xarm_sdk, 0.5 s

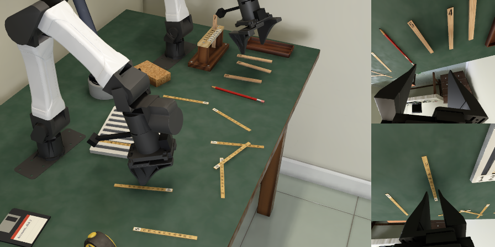R 335 -282 835, 23 11 -97, -42 91 0, 24. L 336 303 912, 42 -4 -91, 40 91 14, 75. Camera 837 -940 1626, -40 68 -61, 86 51 1
right.set_servo_cartesian([334.9, -281.6, 834.6, 179.8, 14.8, -155.3])
right.set_gripper_position(274)
left.set_servo_cartesian([335.5, 303.4, 912.1, 171.3, 23.2, 152.6])
left.set_gripper_position(850)

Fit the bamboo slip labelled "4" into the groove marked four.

right.set_servo_cartesian([359.4, -273.4, 820.7, 179.7, 15.4, -155.6])
right.set_gripper_position(273)
